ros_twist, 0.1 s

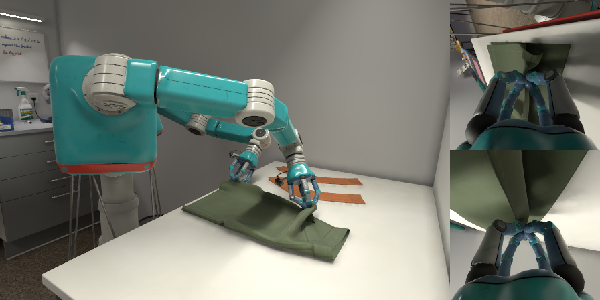R 554 -261 846, 2 -62 -78, 93 -28 24, 2, tips 0 -9 120, 6 0 118, 0 6 119, -8 0 119. L 411 10 845, -63 -39 -67, 0 86 -50, 5, tips 0 10 120, 5 0 117, 0 -8 118, -8 0 119. Base. Camera 105 -941 1177, 26 94 -21, 96 -26 2

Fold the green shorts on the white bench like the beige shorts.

right_twist: {linear: {x: 0.009, y: 0.004, z: -0.008}, angular: {x: 0.00, y: 0.00, z: 0.00}}
right_gripper: {position: 0.000}
right_thumb: {thumb_x: 0.000, thumb_y: 0.000, thumb_z: 0.000}
right_index: {index_x: 0.000, index_y: 0.000, index_z: 0.000}
right_middle: {middle_x: 0.000, middle_y: 0.000, middle_z: 0.000}
right_ring: {ring_x: 0.000, ring_y: 0.000, ring_z: 0.000}
left_twist: {linear: {x: 0.010, y: 0.009, z: -0.013}, angular: {x: 0.00, y: 0.00, z: 0.00}}
left_gripper: {position: 0.000}
left_thumb: {thumb_x: 0.000, thumb_y: 0.000, thumb_z: 0.000}
left_index: {index_x: 0.000, index_y: 0.000, index_z: 0.000}
left_middle: {middle_x: 0.000, middle_y: 0.000, middle_z: 0.000}
left_ring: {ring_x: 0.000, ring_y: 0.000, ring_z: 0.000}
cmd_vel: {linear: {x: 0.000, y: 0.000}, angular: {z: 0.00}}
